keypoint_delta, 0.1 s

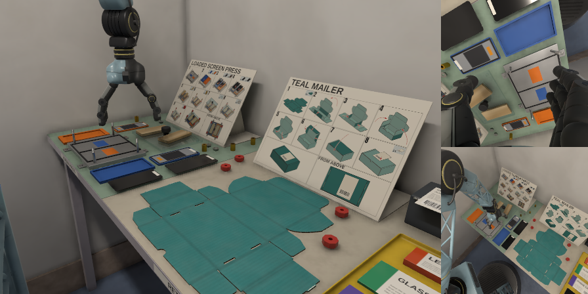R -286 288 1004, 0 100 0, -98 0 -21, 143, tips 0 -85 177, 30 82 179, 0 82 179, -30 82 179. Base. Camera 435, 0 37 93, 100 -1 0

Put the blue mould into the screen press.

R499500481486500465512500535t500509499i500490499m500490499r500490499 B500500500
